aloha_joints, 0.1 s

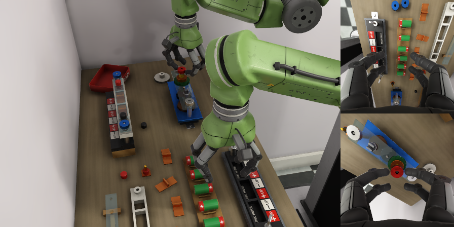R joints 10 -13 27 97 124 143 164, 411 -254 107, 0 0 -100, 64 -76 0, 29, tips 19 -22 131, 18 22 131, -18 22 130, -18 -22 130. L joints -5 -28 61 77 125 141 -49, 421 166 150, -1 0 -100, 100 1 -1, 56, tips 18 36 147, 18 -36 147, -18 -36 147, -18 36 147. Torso joints 819. Base. Camera 587 585 683, -11 -74 -66, -98 17 -3
[-0.091, -0.490, 1.063, 1.336, 2.186, 2.466, -0.860, 0.44, 0.018, 0.036, 0.147, 0.018, -0.036, 0.147, -0.018, -0.036, 0.147, -0.018, 0.036, 0.147, 0.169, -0.230, 0.465, 1.691, 2.161, 2.493, 2.864, 0.23, 0.019, -0.022, 0.131, 0.018, 0.022, 0.131, -0.018, 0.022, 0.130, -0.018, -0.022, 0.130, 0.819, 0.000, 0.000, 0.000]

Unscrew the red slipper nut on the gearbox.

[-0.091, -0.490, 1.063, 1.336, 2.186, 2.466, -0.860, 0.45, 0.018, 0.036, 0.147, 0.018, -0.036, 0.147, -0.018, -0.036, 0.147, -0.018, 0.036, 0.147, 0.169, -0.229, 0.468, 1.686, 2.162, 2.492, 2.842, 0.15, 0.019, -0.017, 0.131, 0.018, 0.017, 0.131, -0.018, 0.017, 0.130, -0.018, -0.017, 0.130, 0.819, 0.000, 0.000, 0.000]
